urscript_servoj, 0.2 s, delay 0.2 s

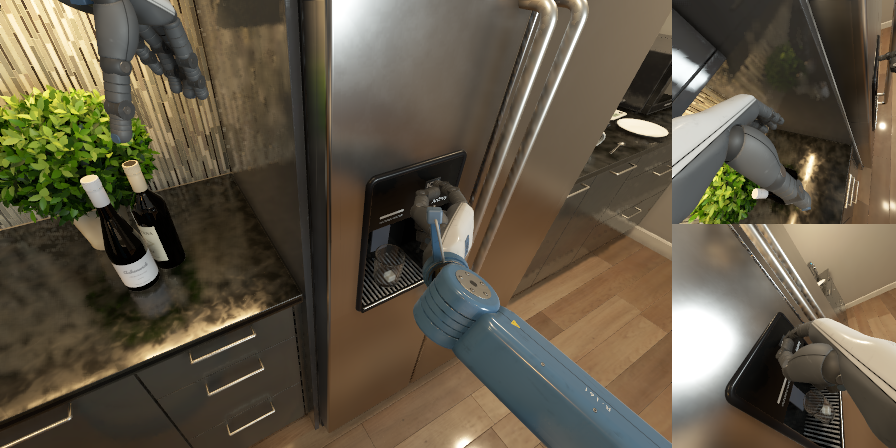R joints 37 57 -49 125 -2 -52 148, 782 -210 275, 67 69 -27, 72 -69 0, 0, tips 47 111 134, 39 156 172, 8 57 91, -14 54 84, -31 53 77. L joints 109 47 -76 121 80 -97 72, 625 149 490, 0 0 -100, -100 0 0, 136, tips 21 16 175, 30 -148 177, 6 -149 178, -18 -150 173, -40 -147 146. Torso joints 496. Camera 232 -220 676, 74 20 -64, 28 -96 1
servoj([0.6437, 1.0008, -0.8571, 2.1822, -0.0321, -0.9045, 2.5908]) # right
rq_move(255) # right
set_thumb([0.047, 0.111, 0.134]) # right
set_index([0.039, 0.156, 0.172]) # right
set_middle([0.008, 0.057, 0.091]) # right
set_ring([-0.014, 0.054, 0.084]) # right
set_little([-0.031, 0.053, 0.077]) # right
servoj([1.9063, 0.8133, -1.3239, 2.1129, 1.3966, -1.6972, 1.2641]) # left
rq_move(0) # left
set_thumb([0.021, 0.016, 0.175]) # left
set_index([0.030, -0.148, 0.177]) # left
set_middle([0.006, -0.149, 0.178]) # left
set_ring([-0.018, -0.150, 0.173]) # left
set_little([-0.040, -0.147, 0.146]) # left
set_torso([0.496])

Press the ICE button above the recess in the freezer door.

servoj([0.6234, 1.0814, -0.8552, 2.2134, -0.0154, -0.8405, 2.6189]) # right
set_index([0.042, 0.156, 0.172]) # right
servoj([1.9074, 0.8129, -1.3221, 2.1184, 1.3979, -1.6988, 1.2690]) # left
set_torso([0.497])
